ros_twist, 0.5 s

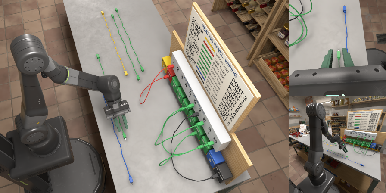R 449 -122 88, 2 -61 -79, -100 -3 0, 26. Base. Camera 377 -622 1178, 18 49 -85, 94 -35 0

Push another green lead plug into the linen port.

twist: {linear: {x: -0.002, y: 0.000, z: -0.031}, angular: {x: -0.01, y: 0.00, z: -0.03}}
gripper: {position: 0.026}
cmd_vel: {linear: {x: 0.000, y: 0.000}, angular: {z: 0.000}}
